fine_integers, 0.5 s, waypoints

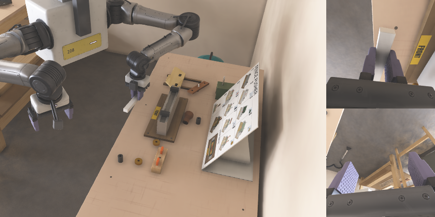R 520 -413 289, -21 4 -98, -18 -98 0, 94. L 394 59 70, 0 0 -100, 94 34 0, 20. Base. Camera 1282 -770 989, -51 58 -63, 72 70 6
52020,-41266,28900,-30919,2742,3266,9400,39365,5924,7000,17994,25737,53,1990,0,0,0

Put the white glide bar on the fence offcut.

52033,-41255,28873,-30918,2740,3268,9400,48710,11659,13202,16366,26821,7,0,0,0,0
